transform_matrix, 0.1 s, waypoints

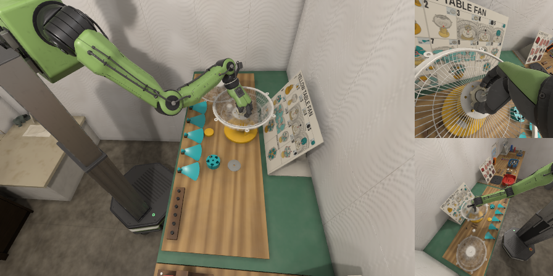R 478 -507 169, 13 6 -99, -25 -96 -9, 41, tips 18 18 124, 24 71 126, 5 77 126, -10 43 56. Base. Camera -152 -857 887, 44 42 -79, 62 -78 -7
matrix: 0.959 -0.253 0.127 0.478 -0.262 -0.963 0.064 -0.507 0.106 -0.095 -0.990 0.169; gripper: 0.041; thumb: 0.018 0.018 0.124; index: 0.024 0.071 0.126; middle: 0.005 0.077 0.126; ring: -0.010 0.043 0.056
base: 0.000 0.000 0.000

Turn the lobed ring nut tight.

matrix: 0.961 -0.246 0.124 0.478 -0.255 -0.965 0.063 -0.505 0.104 -0.092 -0.990 0.168; gripper: 0.046; thumb: 0.018 0.014 0.124; index: 0.024 0.074 0.126; middle: 0.005 0.079 0.125; ring: -0.010 0.042 0.056
base: 0.000 0.000 0.001
